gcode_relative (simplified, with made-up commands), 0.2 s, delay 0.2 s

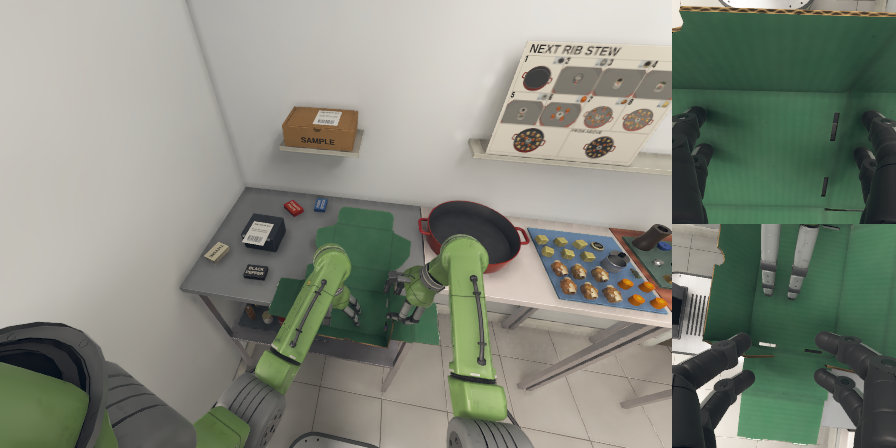R 461 -81 111, 2 37 -93, 98 16 9, 53, tips 19 -35 147, 18 35 147, -18 35 147, -18 -35 147. L 452 84 15, 1 0 -100, 1 100 0, 126, tips 19 74 147, 18 -74 147, -18 -74 147, -18 74 146. Base. Camera 108 13 756, 68 12 -72, 18 -98 0

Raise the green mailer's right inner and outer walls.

T1 G91 G1 X-15.8 Y-26.1 Z-0.9 A0.8 B-5.6 C14.2 S53.8
T2 G91 G1 X0.0 Y0.0 Z0.0 A0.0 B0.0 C0.0 S117.0
